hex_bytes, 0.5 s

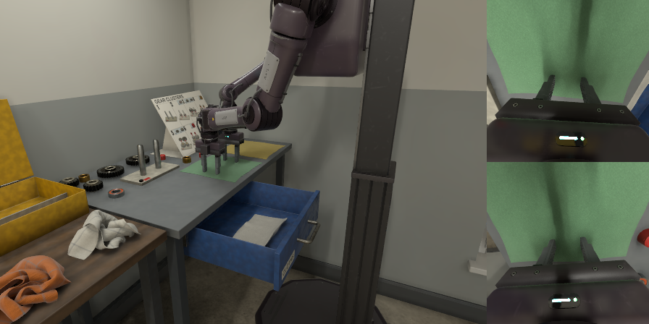R -60 423 1285, 0 100 0, -89 0 46, 48. L -133 423 1143, 0 100 0, 89 0 -45, 50. Base. Camera 1237, 0 32 95, 100 1 0

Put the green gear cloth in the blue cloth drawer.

8028008188008008009FF7FF7FF7F4800800800A2C800800800
